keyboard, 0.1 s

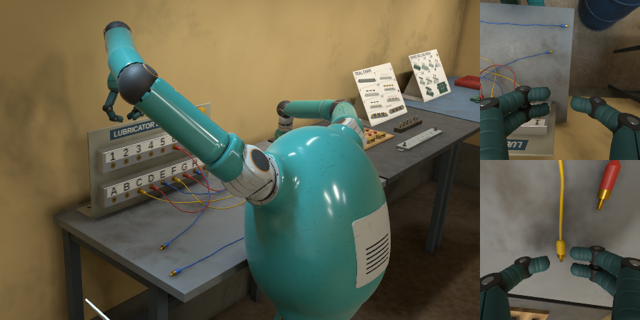R 232 836 2211, 8 97 23, -94 0 35, 24, tips 0 -21 129, 12 20 131, -12 20 130. L -290 476 1489, 10 99 -9, -66 -1 -75, 24, tips 0 22 129, 12 -20 130, -12 -20 130. Base. Camera 861, 2 36 93, 100 -5 0

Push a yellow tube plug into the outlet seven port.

R> f8 x1 L> x1
